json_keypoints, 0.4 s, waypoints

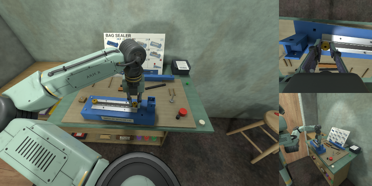R 558 9 115, 0 0 -100, 3 100 0, 25. Base. Camera 236 -3 520, 69 -2 -73, -4 -100 0
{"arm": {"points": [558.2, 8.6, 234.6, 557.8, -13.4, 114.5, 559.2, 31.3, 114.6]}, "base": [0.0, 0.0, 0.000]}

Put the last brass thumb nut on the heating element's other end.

{"arm": {"points": [558.3, 8.8, 234.4, 544.4, -4.7, 114.4, 572.2, 22.8, 114.4]}, "base": [-0.2, 0.1, 0.000]}
